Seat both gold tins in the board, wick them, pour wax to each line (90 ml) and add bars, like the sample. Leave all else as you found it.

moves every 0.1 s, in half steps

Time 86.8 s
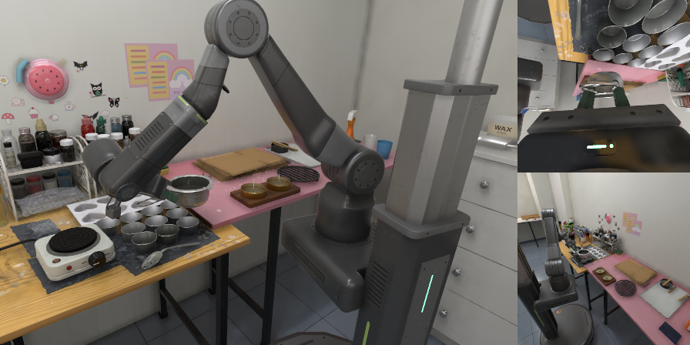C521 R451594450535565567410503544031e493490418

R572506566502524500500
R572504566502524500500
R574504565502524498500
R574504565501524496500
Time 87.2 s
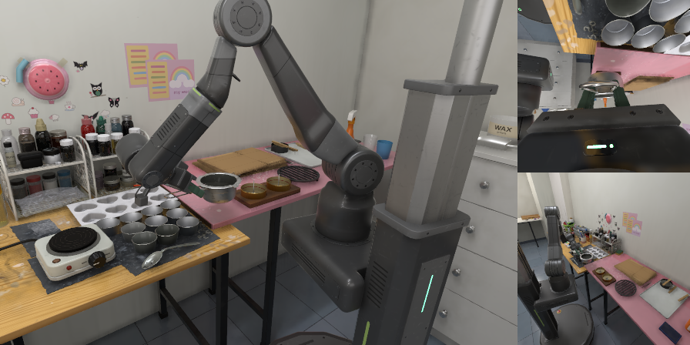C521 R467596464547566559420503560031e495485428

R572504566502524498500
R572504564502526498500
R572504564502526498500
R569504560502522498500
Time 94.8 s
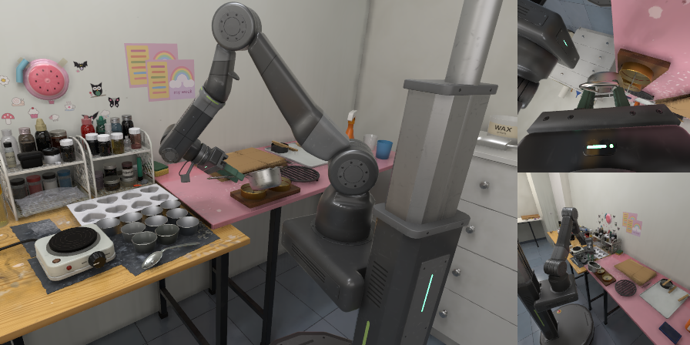C521 R493597494582556515453549574031e491487461

R502498500497498495500
R502496500497500497500
R502496500497500497500
R502496502497500497500
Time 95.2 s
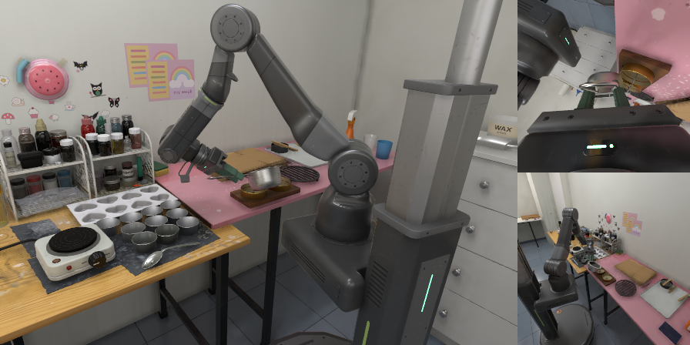C521 R493597494583554514454552572031e490488462

R502496502497500497500
R502496500497500497500
R502496500497500495500
R502496500497500495500
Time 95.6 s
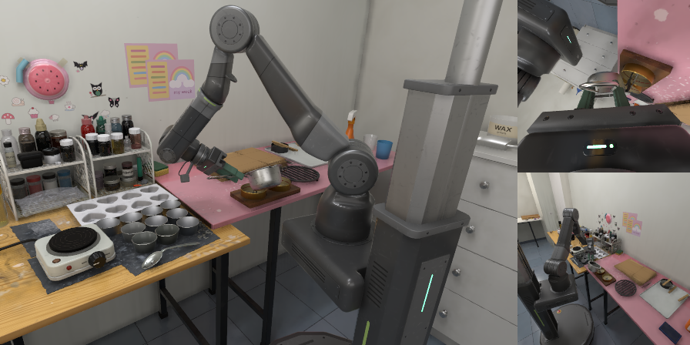C521 R493596494584553512455555570031e489489462

R502498502497500497500
R502498502497500497500
R502496500497500495500
R500496500497500495500
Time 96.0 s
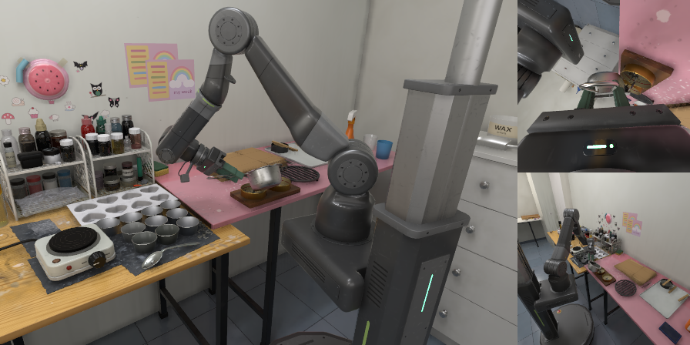C521 R493596495585552511456558568031e489490463

R502496500497500497500
R502498502497500497500
R502498500495500495500
R502498500495500495500
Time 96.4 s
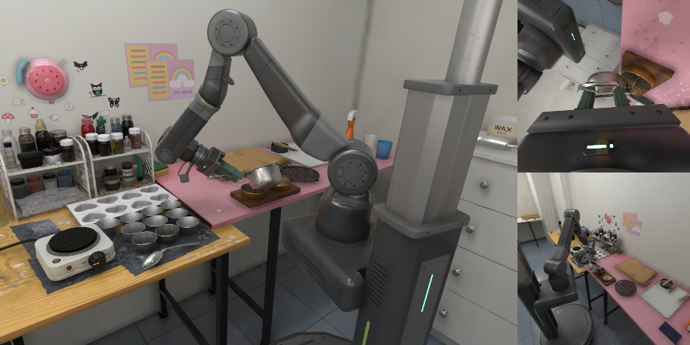C521 R493596495586550508457562566031e488491464

R502496500497500495500
R502496502497500495500
R500496502495500495500
R500496502495500495500
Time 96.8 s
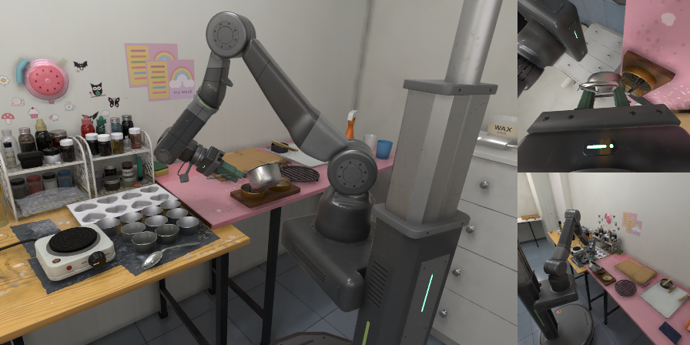C521 R493596495587548506459565564031e487492465

R502498500495500495500
R502498500
hold
hold
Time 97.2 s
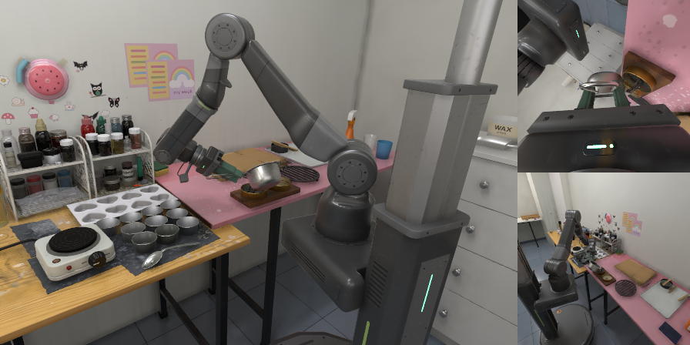C521 R493596495588547505460567562031e487493465

hold
hold
hold
hold
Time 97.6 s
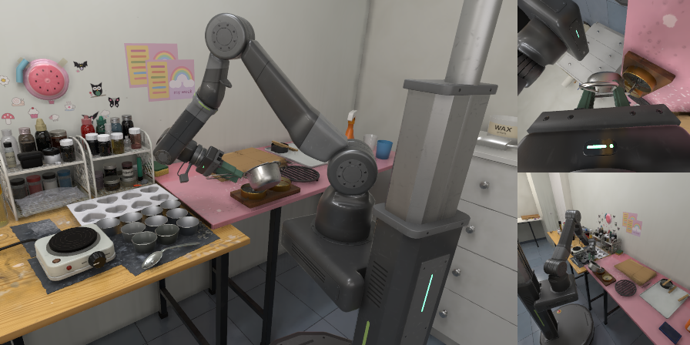C521 R493596495588547506460567562031e487493465

hold
hold
hold
hold
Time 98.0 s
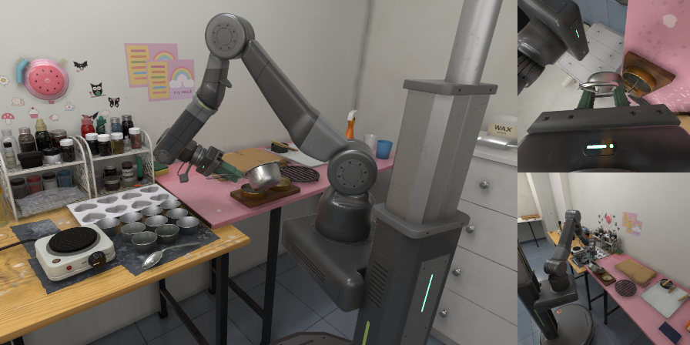C521 R493596495588547506460567562031e487493465

R504498499502500500500
R503498497507500503500
R503498497514500507500
R505500495521500512500
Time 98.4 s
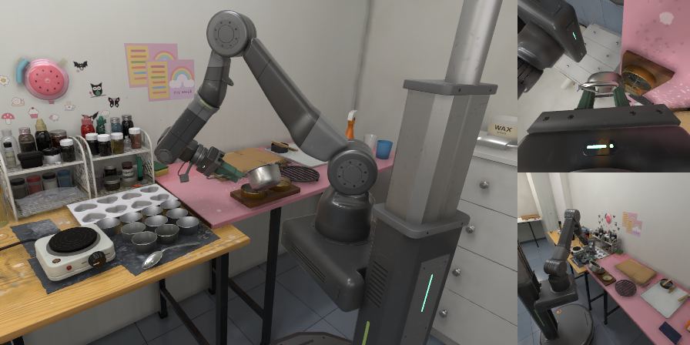C521 R493596495586551509457561567031e488491464

R505502495524500515500
R505502495526500515500
R505502497528500514500
R512502499524500515500
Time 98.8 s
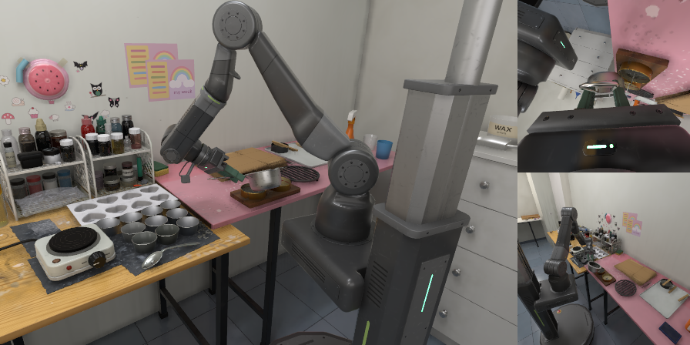C521 R494597494579558519451542577031e491487460

R521500503521500512500
R534498513519500510500
R543496519518500508500
R553496527516500509500
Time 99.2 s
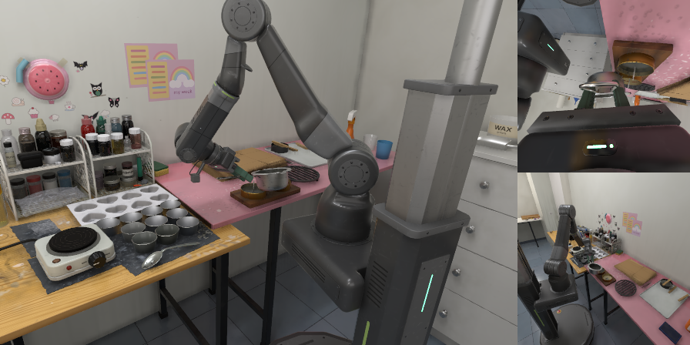C521 R501597497574561528448527581031e496482459

R557500534516500509500
R556502539516500509500
R552502539514500507500
R548502538512500506500
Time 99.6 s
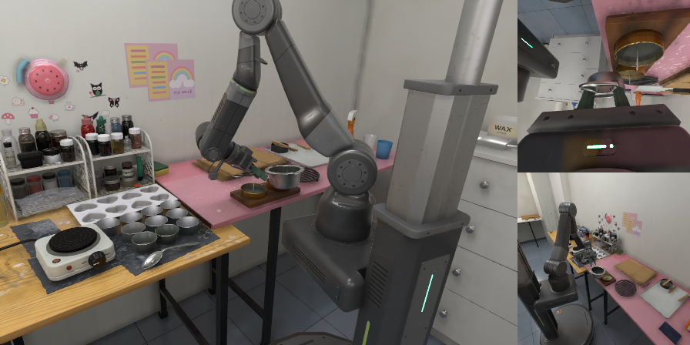C521 R512598506569563534446514583031e502478463

R542502533512502506500
R532502523512502506500
R520502516509500504500
R512500508
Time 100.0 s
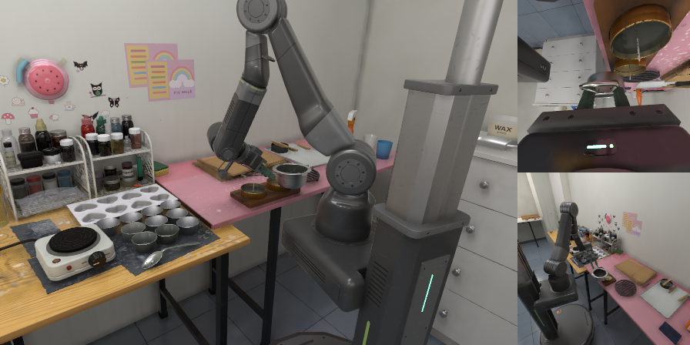C521 R518599511567564538446507584031e505477466

hold
hold
hold
hold
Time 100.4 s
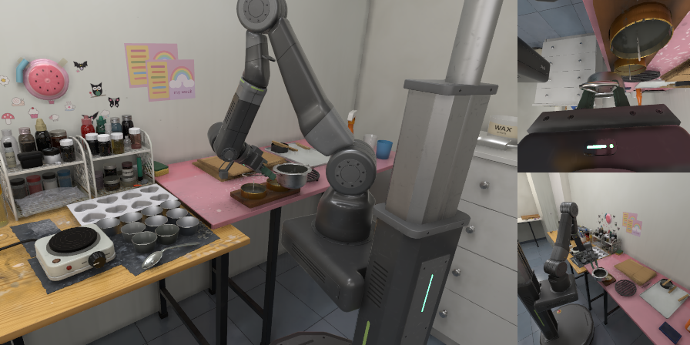C521 R518599511567564538446507584031e505477467

hold
hold
R502498502499500496500
R501498504494500493500
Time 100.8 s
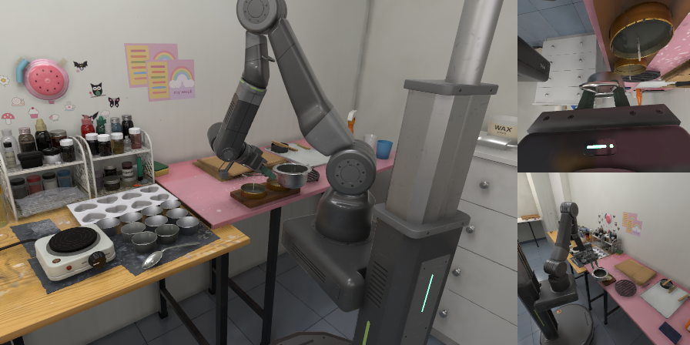C521 R518599511568563537446508584031e505477467

R499494504487500489500
R497492505478500484500
R497492507476500483500
R498492509476500483500
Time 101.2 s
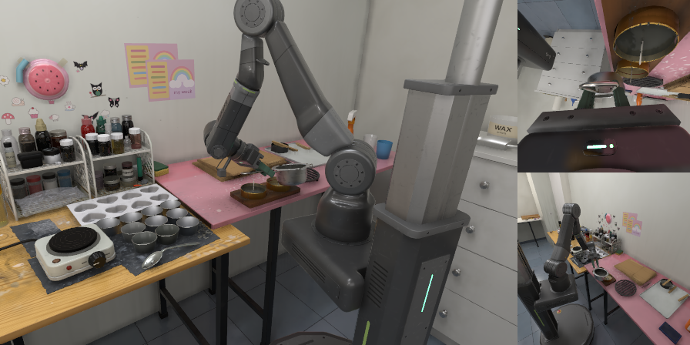C521 R517598512575561527448527581031e503479470

R499492506475500481500
R499494504473500481500
R499494504476498483500
R501494504478498484500
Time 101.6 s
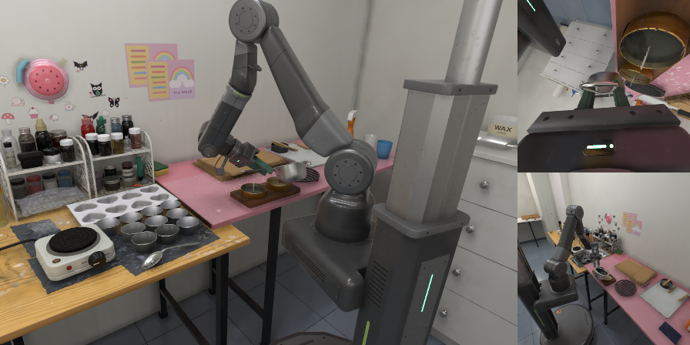C521 R517597513582555516453548573031e500483475

R500494502480500486500
R500496502483500488500
R500496502485500489500
R500496502490500490500
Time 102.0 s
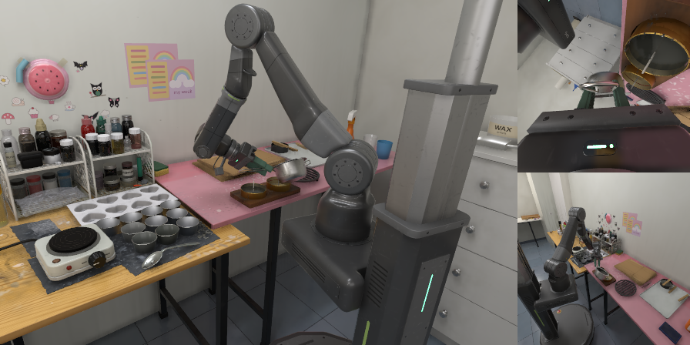C521 R516596514586550509457561566031e497486478

R500496502492500494500
R502496502495500495500
R502496500495500497500
R502498500495500497500
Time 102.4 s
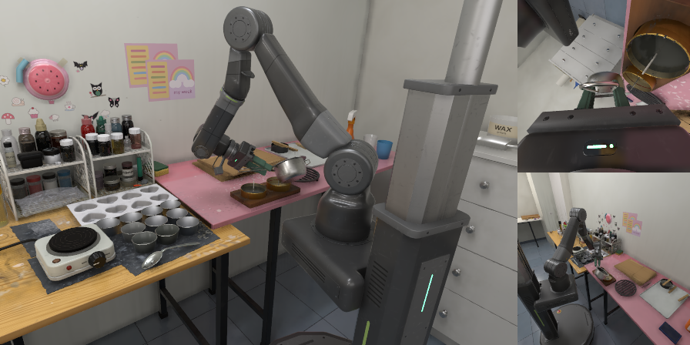C521 R516596514587548507459566563031e497488479

R502498500495500495500
R502498502497500495500
R502498502497500495500
R502496500495500495500
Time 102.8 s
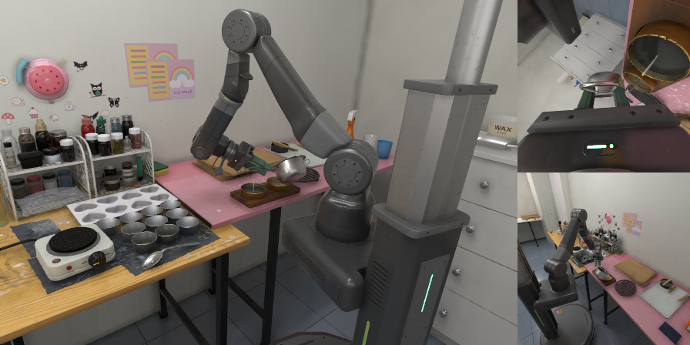C521 R516596514589546505461569561031e495489480

R500498500495500495500
R500498502495500495500
R502496502492500494500
R502494502492500494500
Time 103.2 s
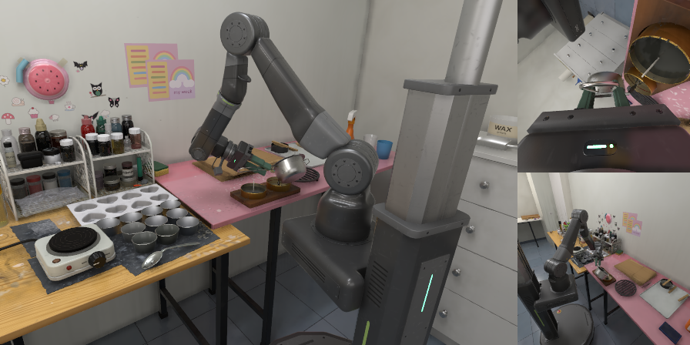C521 R516596515590543502463574557031e494491481

R502494502495500495500
R502494502495500495500
R500494500492500494500
R500494502492500494500
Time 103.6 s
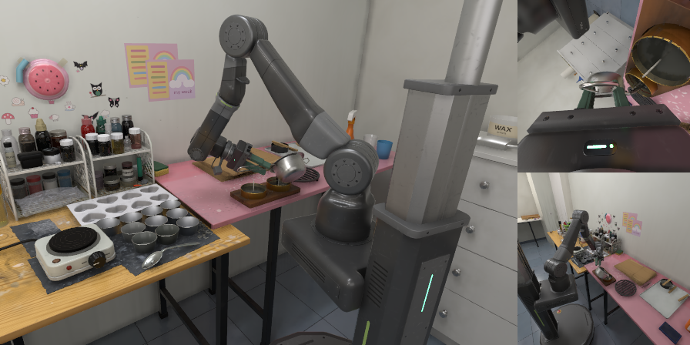C521 R515595515592540500466578553031e494492483

R500494502492500494500
R500494502492500494500
R500492502490500492500
R502492502490500494500
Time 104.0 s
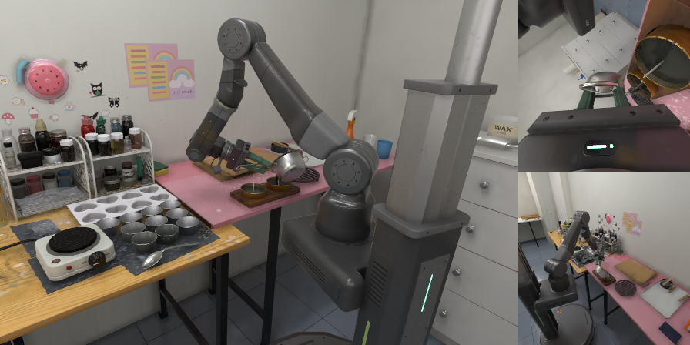C521 R515594516593535497470583547031e492494484

R502494502495500495500
hold
hold
hold
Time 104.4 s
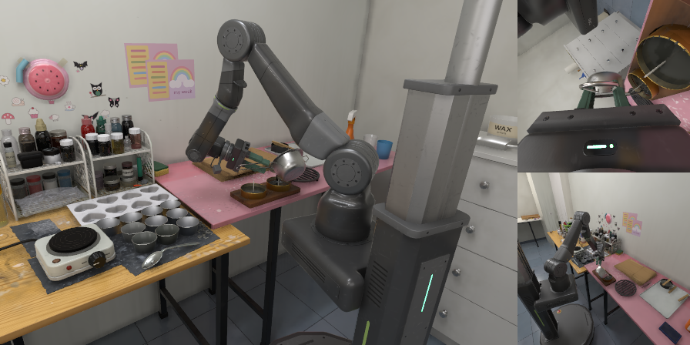C521 R515594516594534497471584546031e492494485

hold
hold
hold
hold
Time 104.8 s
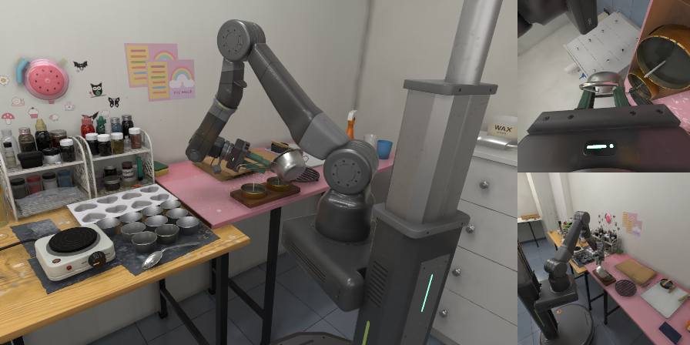C521 R515594516594534497471584546031e492494485

hold
hold
hold
R503498497502500500500
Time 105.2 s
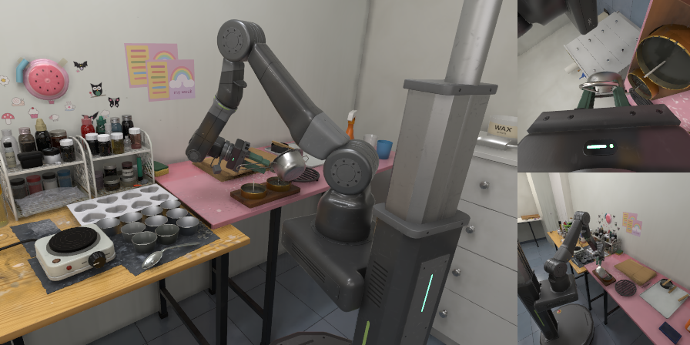C521 R515594516594534497471584546031e492494485

R503502497507500505500
R505506495514500509500
R506508492519500512500
R506508492523500513500
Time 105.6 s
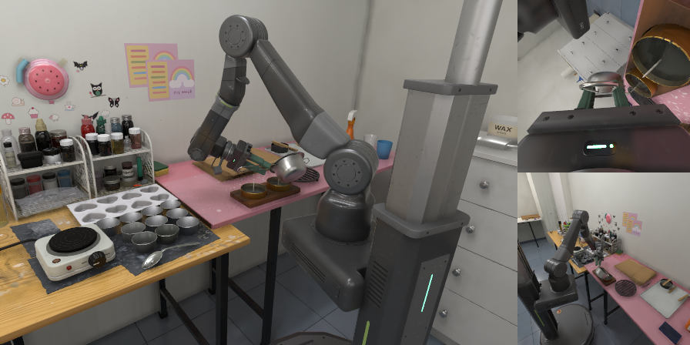C521 R516596515591541501465576554031e494492483

R506506492526500517500
R506502492528500516500
R508498490528500516500
R508498490528500516500
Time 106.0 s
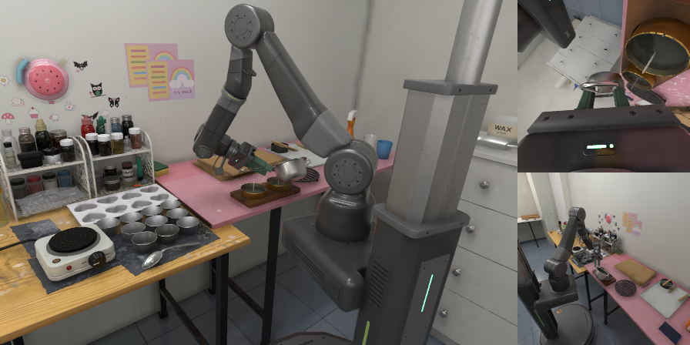C521 R516596513585551511456558568031e497486478

R510498490526500517500
R509498488526500517500
R509498488524500515500
R508500490523500513500
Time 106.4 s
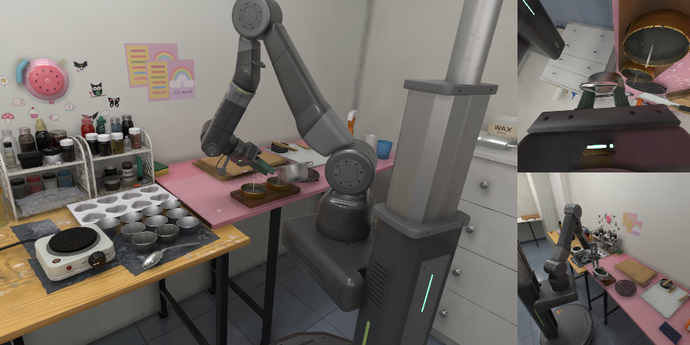C521 R518596511578559521450539577031e502481472

R507502494523500513500
R503504497522500514500
R503504497521500512500
R502506500519500512500
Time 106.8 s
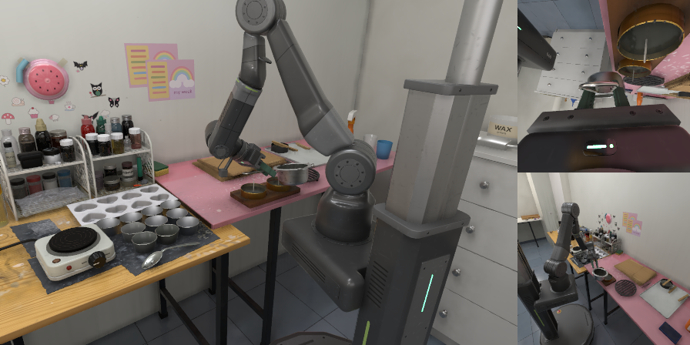C521 R518598510572562531447521582031e504478469

R502506500517500511500
R502506500514502509500
R502504500514500507500
R502502502512500506500
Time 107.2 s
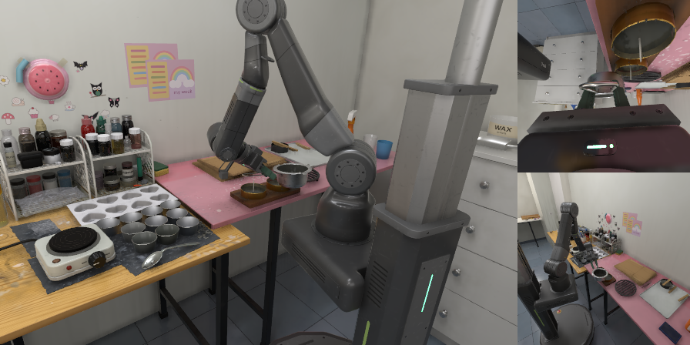C521 R518599511568563537446508584031e504477467

hold
hold
hold
R502498500502500500500
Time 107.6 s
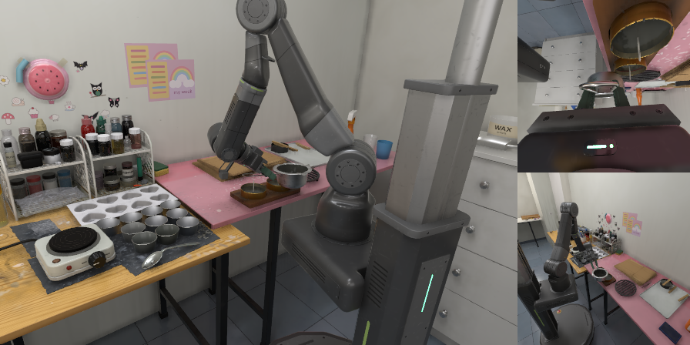C521 R518599511567563538446507584031e504477467

hold
hold
hold
hold
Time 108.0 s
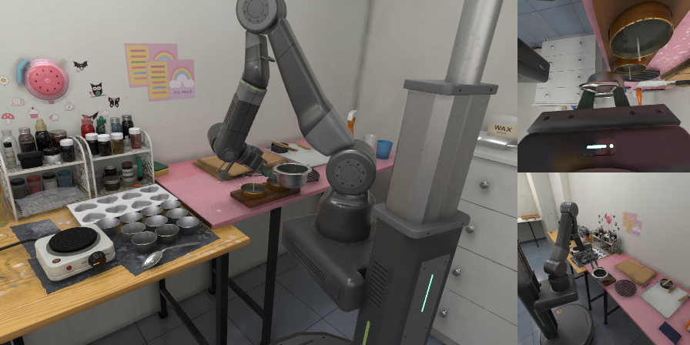C521 R518599511567563538446506584031e504477467

hold
hold
hold
hold
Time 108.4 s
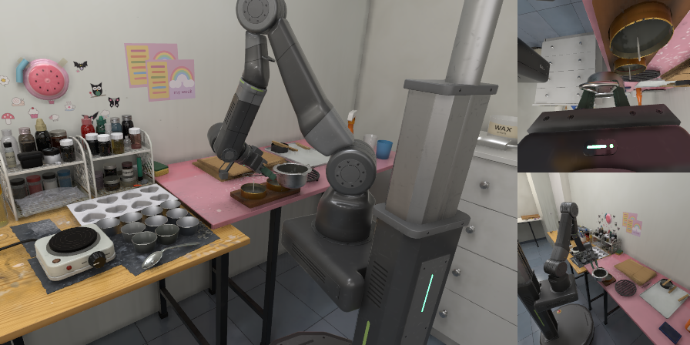C521 R518599511567563538446506584031e504477467

hold
hold
hold
hold
